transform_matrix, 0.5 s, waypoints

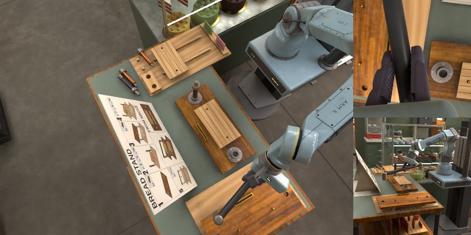R 629 409 202, 58 13 -80, 30 -95 6, 20. Base. Camera 799 329 853, -11 -30 -95, -87 49 -5
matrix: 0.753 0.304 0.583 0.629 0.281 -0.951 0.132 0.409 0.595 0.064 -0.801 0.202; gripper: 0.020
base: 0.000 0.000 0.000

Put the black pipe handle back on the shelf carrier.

matrix: 0.742 0.072 0.667 0.657 0.081 -0.997 0.018 0.416 0.666 0.041 -0.745 0.104; gripper: 0.000
